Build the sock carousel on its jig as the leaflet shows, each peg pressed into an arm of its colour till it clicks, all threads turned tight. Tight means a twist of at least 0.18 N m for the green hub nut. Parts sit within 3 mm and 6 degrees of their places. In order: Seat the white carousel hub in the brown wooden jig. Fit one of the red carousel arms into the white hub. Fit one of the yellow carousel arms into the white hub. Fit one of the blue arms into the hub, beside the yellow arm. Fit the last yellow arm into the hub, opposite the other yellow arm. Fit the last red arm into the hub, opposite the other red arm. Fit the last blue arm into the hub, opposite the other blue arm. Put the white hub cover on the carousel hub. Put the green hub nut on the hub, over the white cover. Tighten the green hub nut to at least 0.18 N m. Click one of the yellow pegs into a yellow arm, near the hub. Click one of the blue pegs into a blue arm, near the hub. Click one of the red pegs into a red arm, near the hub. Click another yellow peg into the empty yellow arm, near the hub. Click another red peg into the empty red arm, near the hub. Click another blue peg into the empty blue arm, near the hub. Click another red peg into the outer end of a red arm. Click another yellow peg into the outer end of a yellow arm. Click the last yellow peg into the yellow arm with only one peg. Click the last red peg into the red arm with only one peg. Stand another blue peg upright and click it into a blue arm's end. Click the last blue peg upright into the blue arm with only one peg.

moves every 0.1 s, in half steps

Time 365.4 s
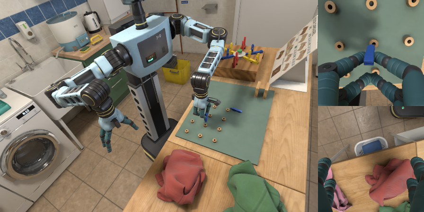C543 R438631356500600500573500568112t519434631i519566631m481566631r481434631e377599396 L527673409500600500441500419005t519509629i519488630m481495629r481505630e560609477

L566464573500486500500
L586474597500482500500t500475485
L596478614501480502500
L597476625503480501500
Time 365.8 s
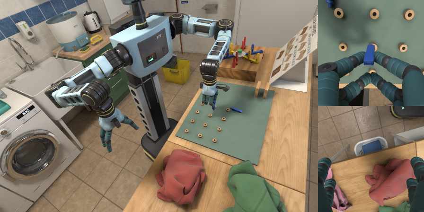C543 R439631356500600500573500568112t519434631i519566631m481566631r481434631e377599396 L541668424500600499450499414005t519509629i519488630m481495629r481505630e572606492

L592476629503480501500
L586476634503478501500
L580478637503478501500
L574478642503478501500
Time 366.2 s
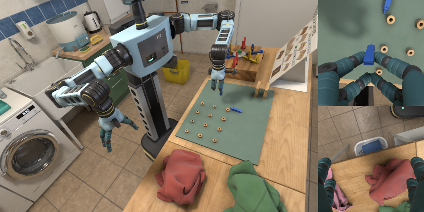C543 R438631356500600500573500568112t519434631i519566631m481566631r481434631e377599397 L556664447500600499461499408005t519509629i519488630m481495629r481505630e580603517

L568478645502478499500
L561478648502478499500
L555478649504478500500
L548478652504478500500
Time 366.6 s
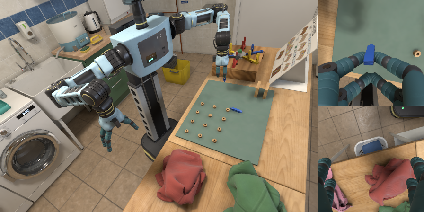C543 R438631357500600500573500568112t519434631i519566631m481566631r481434631e377599397 L566660471500600499473499404005t519509629i519488630m481495629r481505630e578600544

L542476654503478501500
L534476656503478501500
L526478657503478501500e392482640
L520478658503478501500e378490626
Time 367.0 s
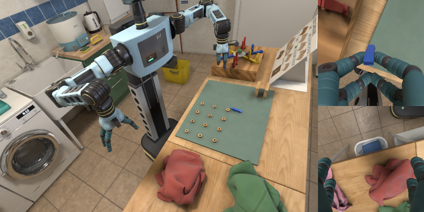C543 R439631357500600500573500568112t519434631i519566631m481566631r481434631e377599396 L572657494500600499484499401005t519509629i519488630m481495629r481505630e564597571

L513478659503478501500e358494613
L507480651503480501500e357496592
L502484638503482501500e364498569
L500496610503486501500
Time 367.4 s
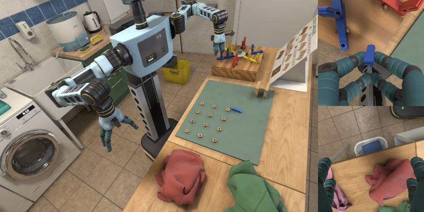C543 R438631357500600500573500568112t519434631i519566631m481566631r481434631e377599396 L574653522500600499497499400005t519509629i519488630m481495629r481505630e540596588

L498512578502490499500
L498518545
L498514521
hold
